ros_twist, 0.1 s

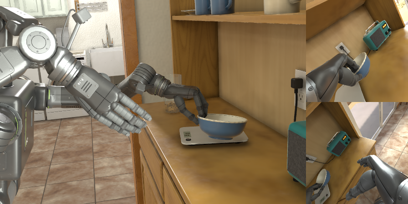R 390 -377 251, 58 62 -53, 45 -78 -43, 96, tips 15 -12 123, 21 106 124, 4 106 125, -13 107 122, -28 104 102. L 626 -119 114, 39 -23 -89, -78 42 -46, 0, tips 17 -37 124, 23 -53 126, 5 -50 124, -12 -49 122, -27 -49 109. Camera 320 -1119 438, 16 96 -24, 98 -18 -7

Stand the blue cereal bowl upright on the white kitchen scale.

right_twist: {linear: {x: 0.000, y: 0.000, z: 0.000}, angular: {x: 0.00, y: 0.00, z: 0.00}}
right_gripper: {position: 0.096}
right_thumb: {thumb_x: 0.000, thumb_y: 0.000, thumb_z: 0.000}
right_index: {index_x: 0.000, index_y: 0.000, index_z: 0.000}
right_middle: {middle_x: 0.000, middle_y: 0.000, middle_z: 0.000}
right_ring: {ring_x: 0.000, ring_y: 0.000, ring_z: 0.000}
right_little: {little_x: 0.000, little_y: 0.000, little_z: 0.000}
left_twist: {linear: {x: 0.052, y: 0.217, z: 0.026}, angular: {x: 0.12, y: 0.23, z: 0.28}}
left_gripper: {position: 0.000}
left_thumb: {thumb_x: 0.000, thumb_y: 0.000, thumb_z: 0.000}
left_index: {index_x: 0.000, index_y: 0.000, index_z: 0.000}
left_middle: {middle_x: 0.000, middle_y: 0.000, middle_z: 0.000}
left_ring: {ring_x: 0.000, ring_y: 0.000, ring_z: 0.000}
left_little: {little_x: 0.000, little_y: 0.000, little_z: 0.000}
